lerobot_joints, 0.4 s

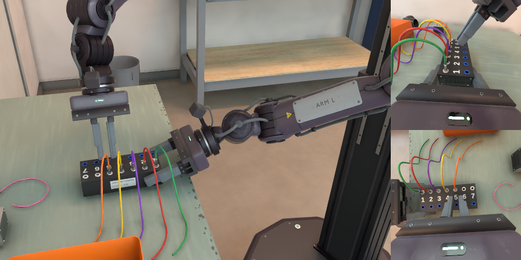R joints 63 35 -85 57 -52 10 -142, 605 -181 68, 16 45 -88, 94 -34 0, 13. L joints 23 -6 -84 47 42 -17 -137, 535 -144 22, 88 -32 -35, -34 -94 0, 70. Torso joints 842. Base. Camera 847 471 550, -49 -69 -53, -82 57 1
{"right_j1.pos": 63.1, "right_j2.pos": 35.3, "right_j3.pos": -84.6, "right_j4.pos": 57.3, "right_j5.pos": -51.7, "right_j6.pos": 10.0, "right_j7.pos": -142.0, "right_grip.pos": 12, "left_j1.pos": 23.4, "left_j2.pos": -5.5, "left_j3.pos": -83.9, "left_j4.pos": 47.2, "left_j5.pos": 42.3, "left_j6.pos": -16.7, "left_j7.pos": -137.2, "left_grip.pos": 64, "t1.pos": 841.8, "forward.pos": 0.0, "left.pos": 0.0, "turn_left.pos": 0.0}

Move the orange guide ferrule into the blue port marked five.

{"right_j1.pos": 63.2, "right_j2.pos": 30.8, "right_j3.pos": -85.4, "right_j4.pos": 53.1, "right_j5.pos": -50.9, "right_j6.pos": 10.0, "right_j7.pos": -141.7, "right_grip.pos": 12, "left_j1.pos": 23.4, "left_j2.pos": -6.4, "left_j3.pos": -83.7, "left_j4.pos": 45.5, "left_j5.pos": 41.7, "left_j6.pos": -16.5, "left_j7.pos": -136.7, "left_grip.pos": 50, "t1.pos": 841.8, "forward.pos": 0.0, "left.pos": 0.1, "turn_left.pos": 0.0}
